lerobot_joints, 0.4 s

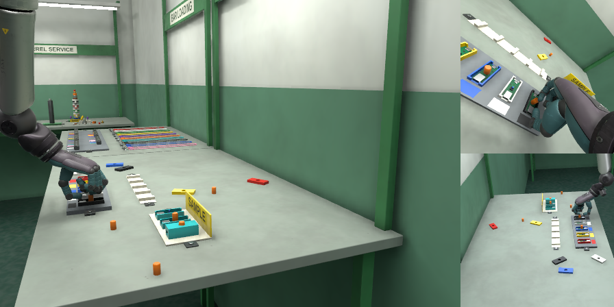R joints -7 53 24 136 16 -51 -25, 366 190 22, 6 3 -100, 91 42 7, 6, tips 17 31 106, 19 61 103, 6 44 74, -10 40 66, -21 39 59. Torso joints 746. Base. Camera 759 -671 302, -5 98 -19, 100 5 -1
{"j1.pos": -7.1, "j2.pos": 53.5, "j3.pos": 23.7, "j4.pos": 136.4, "j5.pos": 15.7, "j6.pos": -50.6, "j7.pos": -24.9, "grip.pos": 7, "thumb_x.pos": 17.4, "thumb_y.pos": 30.9, "thumb_z.pos": 106.1, "index_x.pos": 18.7, "index_y.pos": 61.2, "index_z.pos": 102.7, "middle_x.pos": 6.5, "middle_y.pos": 43.6, "middle_z.pos": 73.8, "ring_x.pos": -9.7, "ring_y.pos": 40.3, "ring_z.pos": 65.8, "little_x.pos": -20.9, "little_y.pos": 39.2, "little_z.pos": 59.2, "t1.pos": 745.6, "forward.pos": 0.0, "left.pos": 0.0, "turn_left.pos": 0.0}

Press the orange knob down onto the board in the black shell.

{"j1.pos": -7.4, "j2.pos": 49.8, "j3.pos": 24.3, "j4.pos": 137.8, "j5.pos": 18.1, "j6.pos": -47.6, "j7.pos": -25.4, "grip.pos": 9, "thumb_x.pos": 17.4, "thumb_y.pos": 30.6, "thumb_z.pos": 106.0, "index_x.pos": 16.7, "index_y.pos": 65.0, "index_z.pos": 111.8, "middle_x.pos": 6.5, "middle_y.pos": 43.6, "middle_z.pos": 73.9, "ring_x.pos": -9.7, "ring_y.pos": 40.2, "ring_z.pos": 65.8, "little_x.pos": -21.1, "little_y.pos": 39.3, "little_z.pos": 59.1, "t1.pos": 744.5, "forward.pos": -0.1, "left.pos": 0.1, "turn_left.pos": 0.0}
